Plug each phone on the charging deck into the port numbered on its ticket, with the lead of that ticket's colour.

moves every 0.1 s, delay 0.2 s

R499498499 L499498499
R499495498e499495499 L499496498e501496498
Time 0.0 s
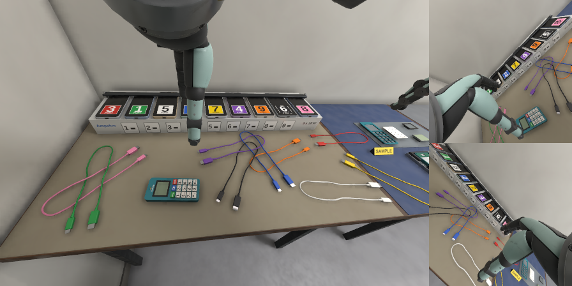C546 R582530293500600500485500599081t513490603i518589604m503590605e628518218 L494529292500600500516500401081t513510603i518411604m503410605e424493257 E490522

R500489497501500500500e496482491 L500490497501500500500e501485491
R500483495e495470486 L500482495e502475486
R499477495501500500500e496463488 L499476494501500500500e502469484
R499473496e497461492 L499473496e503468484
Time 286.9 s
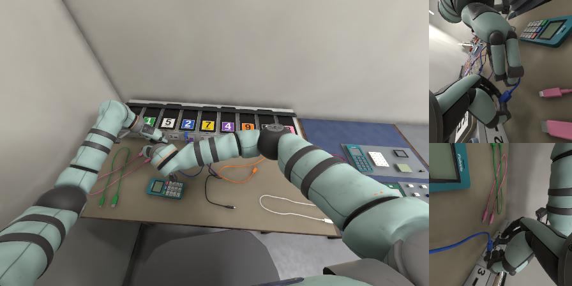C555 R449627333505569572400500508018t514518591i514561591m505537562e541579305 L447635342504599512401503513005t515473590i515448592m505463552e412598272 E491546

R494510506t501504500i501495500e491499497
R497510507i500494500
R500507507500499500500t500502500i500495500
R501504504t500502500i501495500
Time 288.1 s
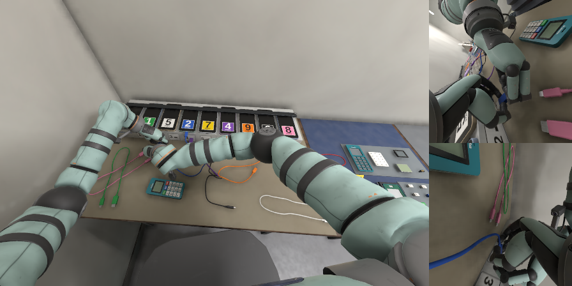C555 R446635337505569572400500507003t515527591i516548592m505537562e537580304 L447635343504599513401503513005t514473590i515448592m505463552e412598272 E491546

L501498499
Rt501509496m500500497
Ri500492496
Rm500500497 Lt500495498
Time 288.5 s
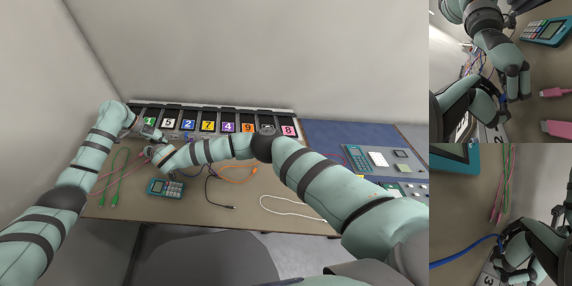C555 R446635337505569572400500507002t515527591i517545592m505537560e537580304 L447635342504599512401503513005t515473590i515448592m505463552e412598272 E491546

Lt500498499i500502499
Lt500501500i500499500
Rt500508496i498494496m500500498 Li500498500
Rt500507497i498495497m500500498 Lt499502500i499497500
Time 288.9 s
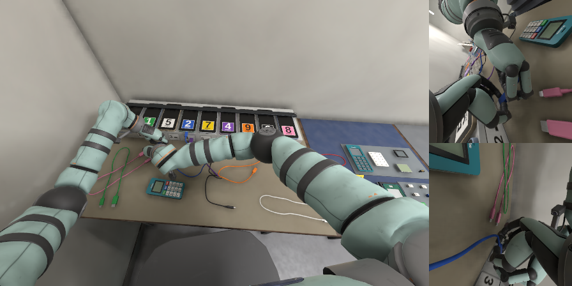C555 R446635337505569572400500507002t515526591i519544592m506537557e537581304 L447635343504599513401503513005t515473591i515448592m505463552e412598272 E491546

Rt500506497i499497498m500500498 Lt499502500
Rt500502500i500500501 Lt499504500i499496500
Rt500501501i499507502m500499505
Lt500502500i500498500
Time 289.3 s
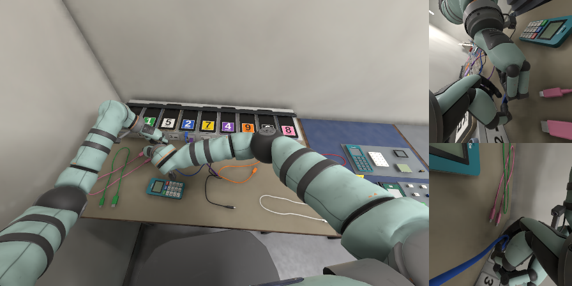C555 R446635337505569572400500507000t515531589i517540590m506537555e537580304 L447635343504599513401503513009t515475591i514446592m505463552e412598272 E491546

Li500499500m500500502
Rm500500502
Rm500500502 Lt500499500
hold
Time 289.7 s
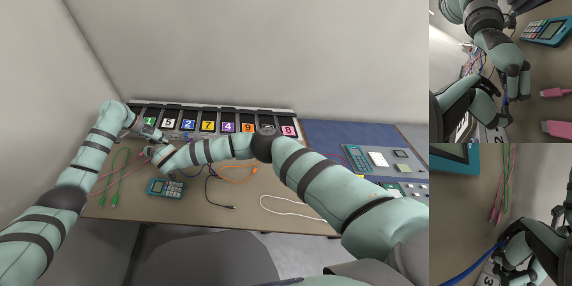C555 R446635337505569572400500507000t515531590i516547591m506536559e537580304 L447635343504599512401503513013t514478591i514443592m505463552e412598272 E491546

Rm500500502 L501497499
L500493498
L498488497
R502498498m500501501 L496483496
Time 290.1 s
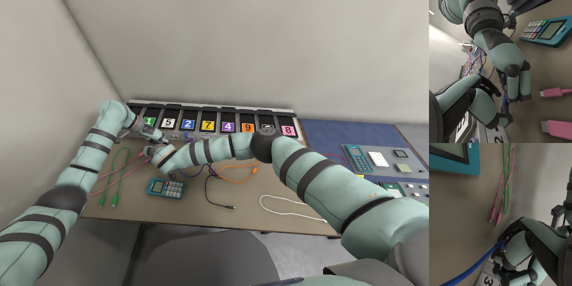C555 R446635337505569572400500507000t515531590i516547592m506536561e537580304 L447635343504599512401503513013t514478591i514443592m505463554e412598272 E491546

R504498497500498500500 L495479496t500501500m500501504
R508499494499495500500 L495476496m500501506
R513500492498492500500 L495478496m500501506
R517500489498489500500 L497483496m500500505
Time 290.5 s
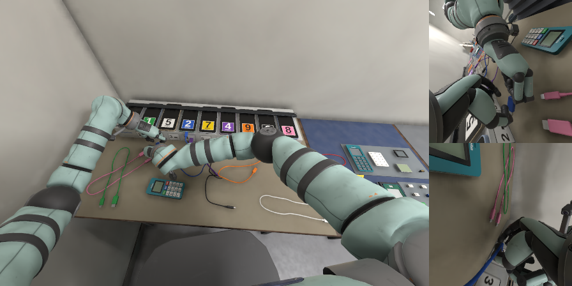C555 R446635337504569572400500506000t515531590i516547592m506537562e538580304 L445629341504599513401503513012t514478591i514443592m505463555e409596271 E491546

R519500488498488500500 L499488497
R520502486498487500500
R520504485498486500500 L500497499
R520505485497485500500
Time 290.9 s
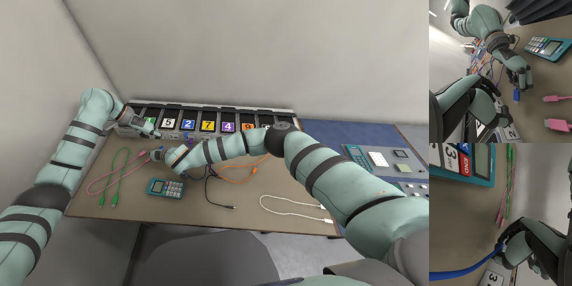C555 R452635333494571570400500491000t515532590i516547592m506537562e547578307 L443622340504599513401503513013t514478591i514443592m505464562e405594271 E491546

R519505486497486499500
R514506489498490499500
R508507493499494500500
R504506496
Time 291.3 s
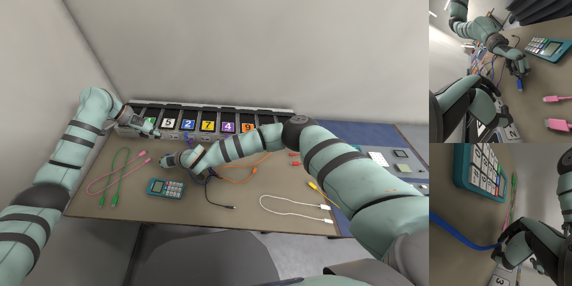C555 R460638326480574565405500470000t515532590i516547592m506537562e557575309 L443621340504599513401503513013t514478591i514443592m505464562e405594271 E491546

R502503498500499500500
hold
hold
hold
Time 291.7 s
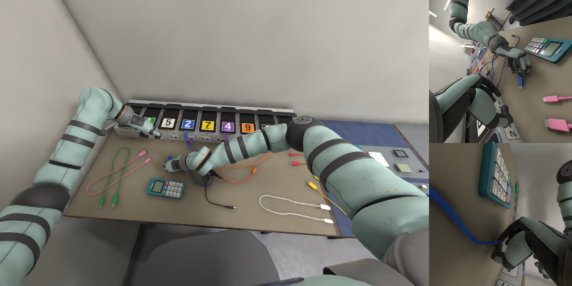C555 R462641324476574563406500465000t515532590i516547592m506537562e560576309 L443621340504599512401503513013t514478591i514443592m505464562e405594271 E491546

hold
R500499499
hold
R500498499
hold
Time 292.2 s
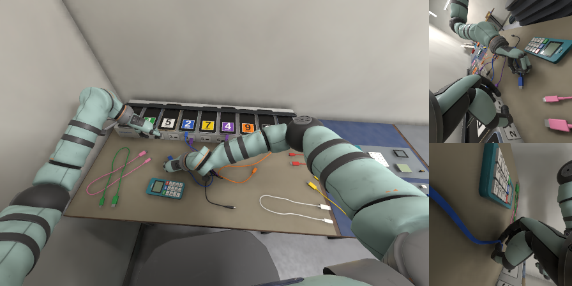C555 R462641324476574563407500465000t515532590i516547592m506537562e559576309 L443621340504599512401503513013t514478591i514443592m505464562e405594271 E491546

hold
Rt500499500i500501500
Rt500493500i499507500
Rt499487500i498512500
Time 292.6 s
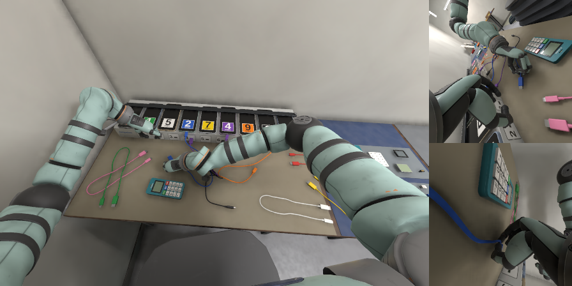C555 R462641324476574563407500465000t515532590i516547592m506537562e559576309 L443621340504599512401503513013t514478591i514443592m505464562e405594271 E491546

Rt499487501i498512500
hold
Rt499496500
hold
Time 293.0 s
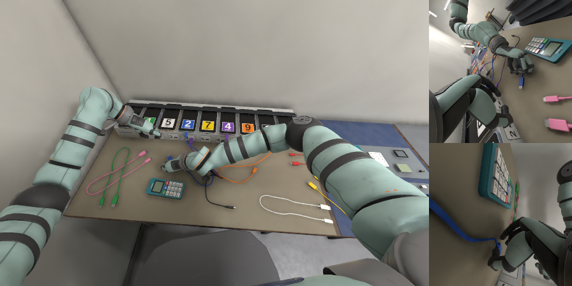C555 R462641324476574563407500465015t514520591i514559592m506537562e559576309 L443621340504599512401503513013t514478591i514443592m505464562e405594271 E491546

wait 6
R501497499
R501495499
R501491499
R501486499
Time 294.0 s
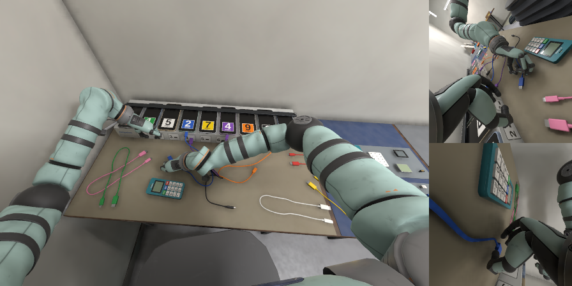C555 R462641324476574563407500465018t514518591i514561592m506537562e559575309 L443621340504599512401503513013t514478591i514443592m505464562e405594271 E491546

R504482498500502500500
R509481495499505499500e506488504
R514481491499508499500e510491502
R518481488499510500500e514497500
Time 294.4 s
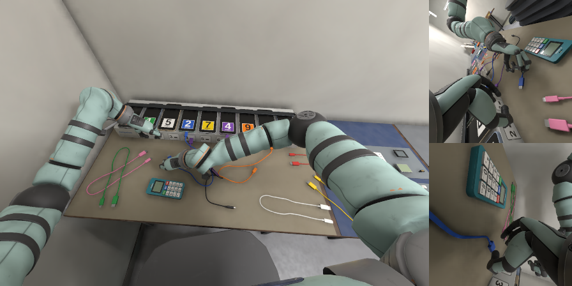C555 R462636324477574563406500466018t514518591i514561592m506537562e561572310 L443621340504599512401503513013t514478591i514443592m505464562e405594271 E491546

R520481486499511500500
R520482487498511500500
R517485490499509500500
R512490492500507499500
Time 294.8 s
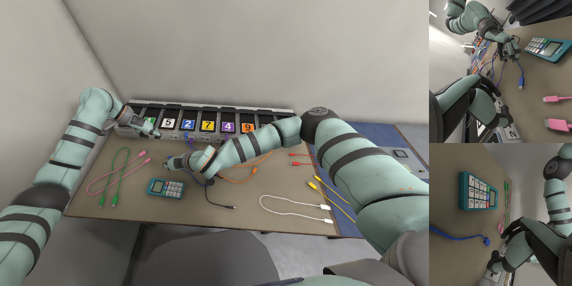C555 R470628319486575564402500479018t514518591i514561592m506537562e566570311 L443621340504599512401503513013t514478591i514443592m505464562e405594271 E491546

R507493495
R502497498500501500500
hold
hold
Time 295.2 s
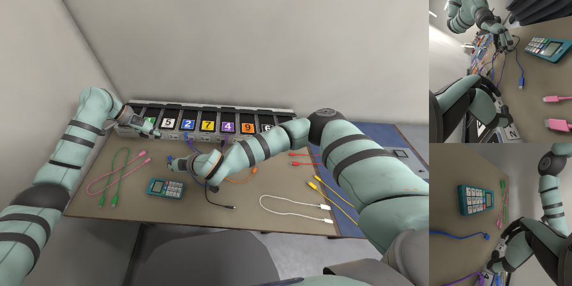C555 R475624316493576564401500489018t514518591i514561592m506537562e570570310 L443621340504599512401503513013t514478591i514443592m505464562e405594271 E491546

R501496497t500501500i500499500 L501496499
R501493494 L501493498
R501490489t501504499i501496499m500500499 L501490496500499500500
R501486482t500503500i500499500m499500500 L501488494500498500500
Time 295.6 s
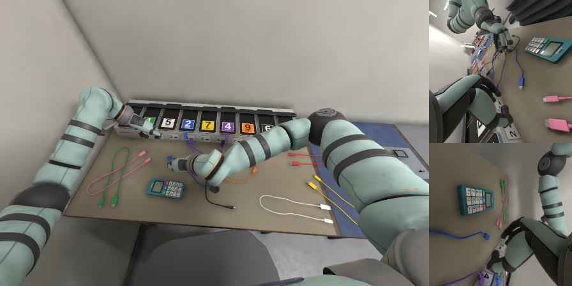C555 R475623316493576564401500489018t514518591i514561592m506537562e570570310 L443621340504599512401503513013t514478591i514443592m505464562e405593271 E491546

R503481472t500503499i500497499m500500499 L505488491500493500500
R505478464t500500501i500499500m500500501e492499501 L509490488500487500500
R506479461t500500499i500498500m500499500e489501501 L513494487499480501500
R506482463t501503499i501495499m500500498e488504500 L517499488498474501500e502517483
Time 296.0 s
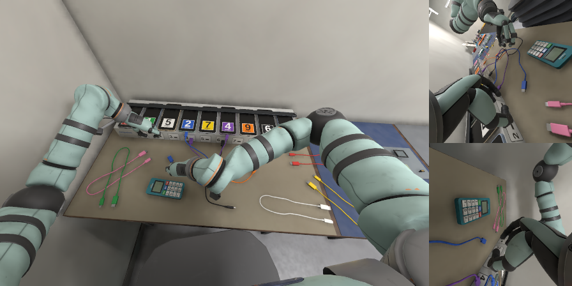C555 R476618308493576564401500489014t514521590i514558591m505537562e569570310 L444617338503599513400502508013t514478591i514443592m505464562e402593270 E491546

R506486471t500500499i500499500m499500500e489505499 L520503489499471500500e506519483
R504490481t500500501i500501501m500500501e492504499 L520506490499472500500e507518485
R502495491t500499501e496502500 L516510492499477500500e509516488
Ri500502500e499500500 L512514495499482500500
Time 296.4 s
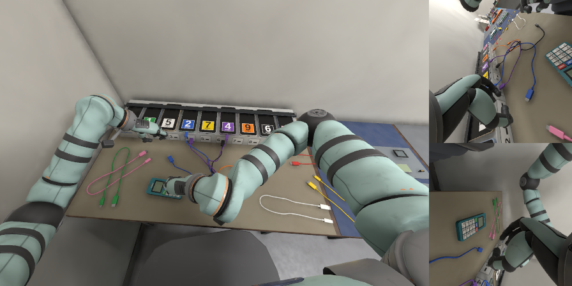C555 R478610293493576564401500489010t514522589i515555591m505537561e564572311 L450617333498599511404501471013t514478591i514443592m505464562e402600263 E491546

R501499499 L507518497499489501500
L504521498500495500500
L502520498
L501517498
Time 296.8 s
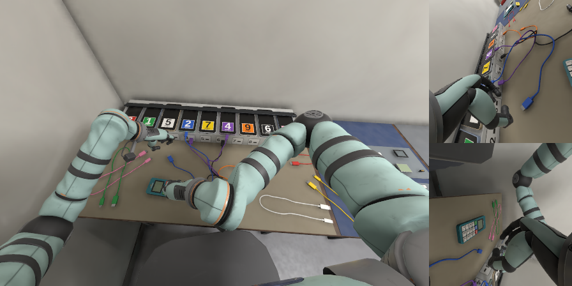C555 R479609291493576564401500489013t514522590i515557591m505536563e562572310 L455623331494599508416500446013t514478591i514443592m505464562e405606257 E491546

L500512499
L500507499
L500503499
hold
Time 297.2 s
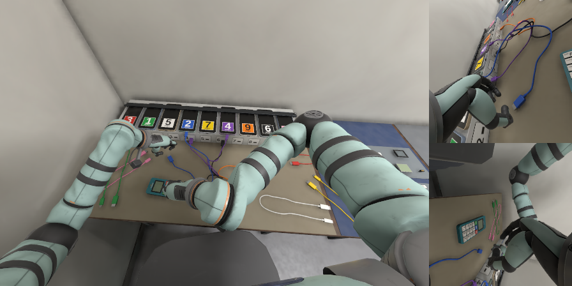C555 R479609291493576564401500489013t514522590i515558591m505536563e563572310 L456631331495599509416500445013t514478591i514443592m505464562e407610254 E491546

hold
hold
L503503498
L505509497
L506514496
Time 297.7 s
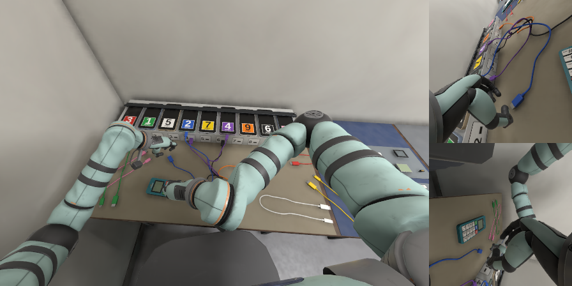C555 R479609291493576564401500489013t514522590i515558591m505536563e563572310 L456632331494599509416500445013t514478591i514443592m505464562e408610253 E491546

L506517495
L505517496
L503514498e508506496
L501508499e506504498
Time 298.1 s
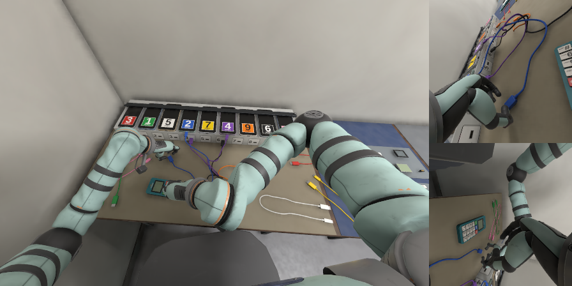C555 R479609291493576564401500489013t514522590i515558591m505536563e563572310 L458639329495599509416500445013t514478591i514443592m505464562e410612251 E491546

L500504499e503501499
L500502499e502500500
hold
hold
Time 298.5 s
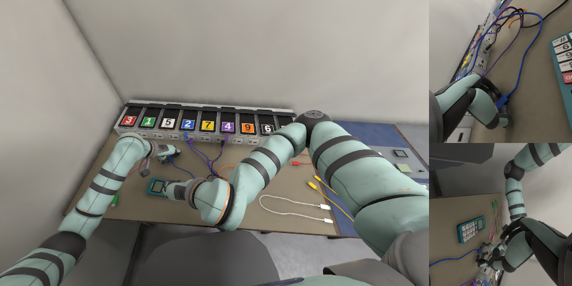C555 R479609291493576564401500489013t514522590i515558591m505536563e562572310 L458643329495599509416500445013t514478591i514443591m505464562e412614249 E491546

hold
Rt499496500i499503500 Lt500495500i500504501
hold
Rt500497500
Rt500499500 Li500505500
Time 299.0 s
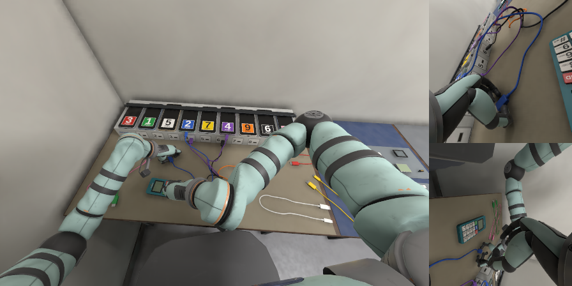C555 R479610291493576564401500489015t514520590i514559591m505536563e563572311 L458643329495599509416501445011t514477591i514443591m505464562e412614249 E491546

hold
Lt500499500i500505500
Lt500498500
Lt501500500i500500501
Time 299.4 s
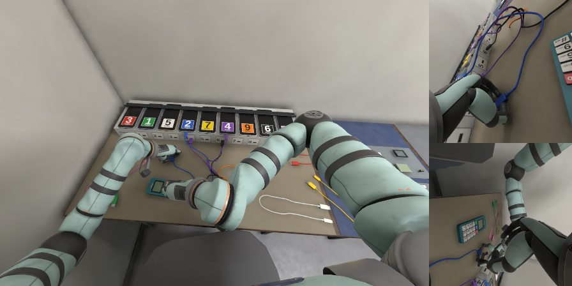C555 R479610291493576564401500489018t514518590i514560591m505536563e562572311 L458643329495599509416501445006t514474591i515446591m505464562e412614249 E491546

Lt500500499i500502499
Lt501497498i501505498m500500498
Lt500495497i501508497m500500497
Li501507498
L500499498t500495498i501507498m500500497
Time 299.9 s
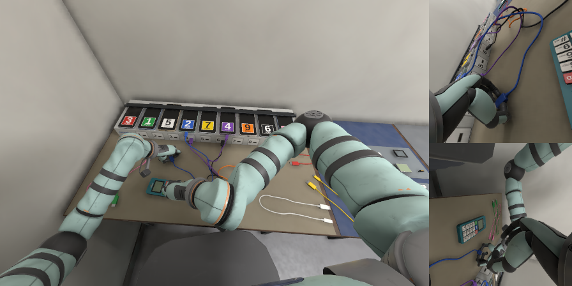C555 R479610291493576564401500489018t514518590i514560591m505536563e562572311 L458644329495599509416501445005t515473590i515447591m505464562e412614249 E491546

L500498498m500500497
R497499502500501500500 L500495499t501494498
R492501507500502500500 L500490499m500500497
R485503514501503500500 L499483499500501500500t501493497i501507497
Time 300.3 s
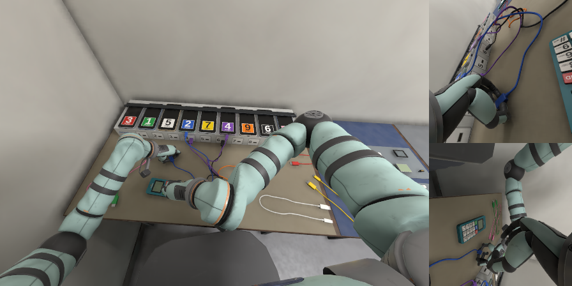C555 R479610291493576564401500489018t514518590i514560591m505536563e563572310 L458643329495599509416500445005t514473590i515448591m505464558e412614249 E491546

R478506523503504500500 L498478500500503501500
R470508531504505501500 L494477503500508500500m500500498
R464509538504506501500e475497500 L489480505500514500500
R462511541504506500500e471496499 L483486509500520500500
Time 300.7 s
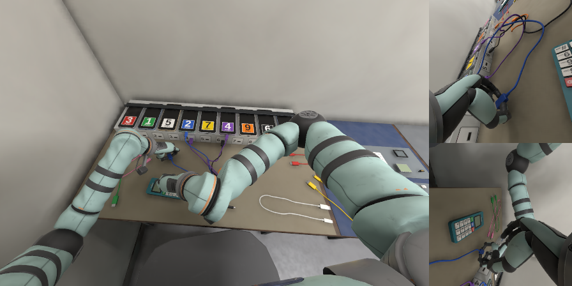C555 R472611298496575566400500494018t514518590i514560591m505536563e558573311 L458637329494599509415500447004t515473590i515448591m505464555e409612252 E491546

R463512540504506500500e471499497 L477494512500527500500
R469514538503505501500e475502495 L478500514500529500500m500499499
R477516535503503501500e481503495 L483503515500526500500
R486517530502502501500e487503496 L491503515500520500500
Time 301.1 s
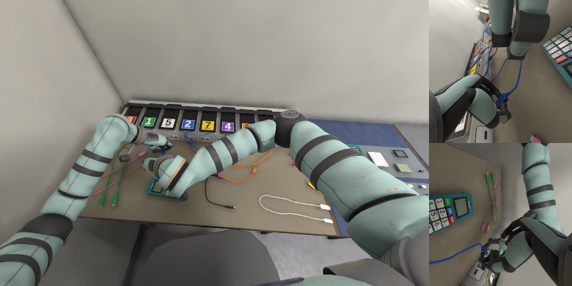C555 R456617316503571570400501504018t514518590i514561591m505536563e546572310 L451632333497599510403500475004t515473590i515448591m505463554e405604259 E491546

R493517524 L499503514500513500500
R497514517 L503502511501506501500
R500510510 L504500507501502501500
R501505505 L504499504
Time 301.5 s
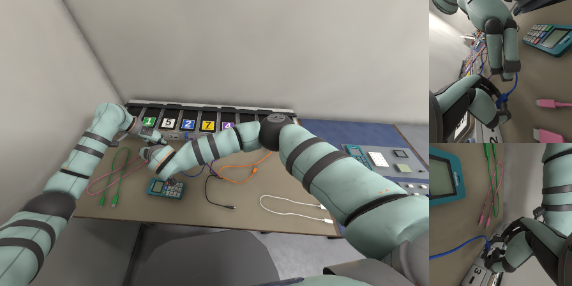C555 R449624329506570571400500508018t514518590i514561591m505536563e540573308 L446634340501599510400501505005t515473590i515448591m505463553e408598269 E491546

hold
hold
hold
L499500501
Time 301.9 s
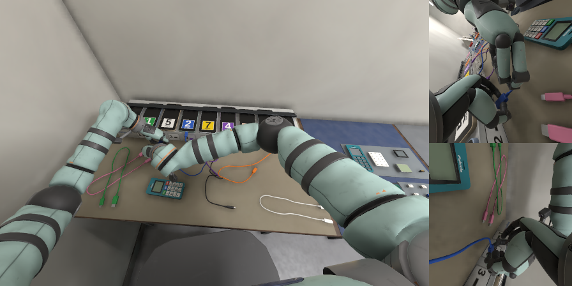C555 R449628333505570572400500507018t514518590i514561591m505536563e540574307 L447635342501599511400500507005t515473590i515448591m505463553e410597272 E491546

L498501503
R500499501 L496502505499500499500
R499499502 L494503506
R499500503 L494503507
R498501504 L495503507499500500500
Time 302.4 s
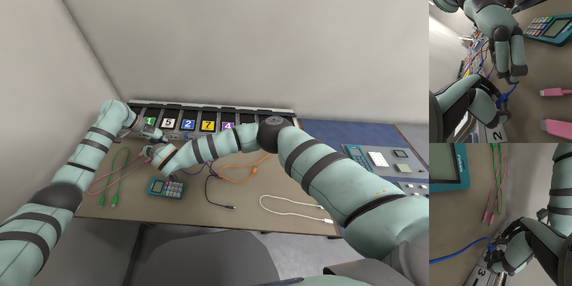C555 R449628333505570572400500507018t514518590i514561591m505536563e539574307 L446636344501599510400501507005t515473590i515448591m505463553e410596273 E491546

R498501504 L497502505
R498501504 L499501503500500500500
R498502505 L500499502
R498502505 L501499501
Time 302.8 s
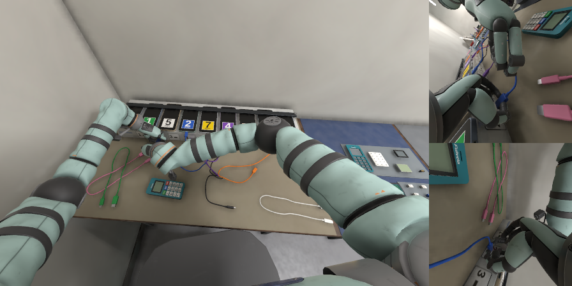C555 R447629335505570572400500507018t514518590i514561591m505536563e538574307 L443638347502600509400502507005t515473590i515448591m505463553e412594276 E491546

R498501505 L501498500
R498501504 L501498500
R499501503
R499500502
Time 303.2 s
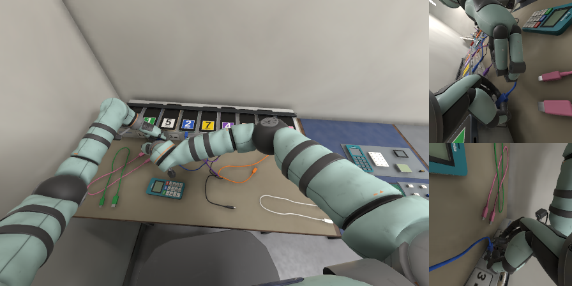C555 R446630338505570572400500507018t514518590i514561591m505536563e537575306 L443639348502600509400502507005t515473590i515448591m505463553e413593277 E491546

hold
Lt500493497i502508496
hold
hold
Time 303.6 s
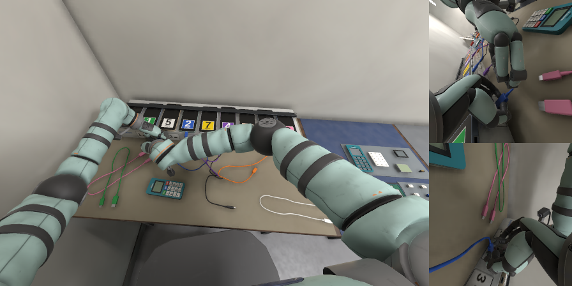C555 R445631339505570572400500507018t514518590i514561591m505536563e536575306 L443639348502600509400502507005t515473590i515448591m505463553e413593277 E491546

L501497498
L502497499
hold
L501498501500502500500
